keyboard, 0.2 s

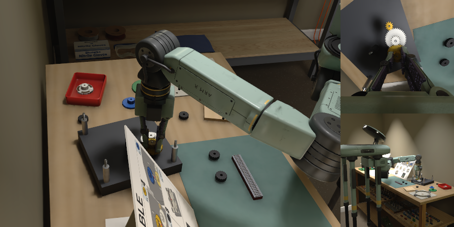R 4 634 676, 0 100 0, 100 0 0, 17. Base. Camera 703, 5 63 78, 100 -7 0

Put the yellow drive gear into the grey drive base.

> z13
